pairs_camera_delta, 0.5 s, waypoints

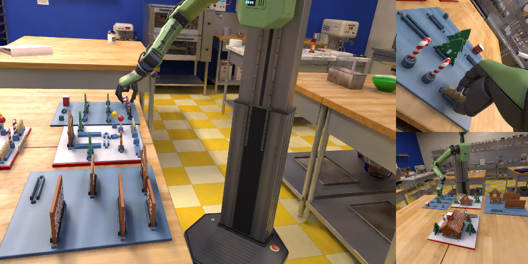R -319 -145 1496, -14 82 55, -96 2 -27, 22, tips 15 28 125, 23 66 126, 6 65 125, -10 40 66. Base. Camera 471, 8 -93 -36

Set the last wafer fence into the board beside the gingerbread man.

position x=-1 y=-1 z=+0 rotation rx=-0.1 ry=-0.1 rz=+0.1 grip=-13 thumb thumb_x=+0 thumb_y=+8 thumb_z=+0 index index_x=+1 index_y=-7 index_z=+0 middle middle_x=+0 middle_y=-7 middle_z=+0 ring ring_x=+0 ring_y=+0 ring_z=+0
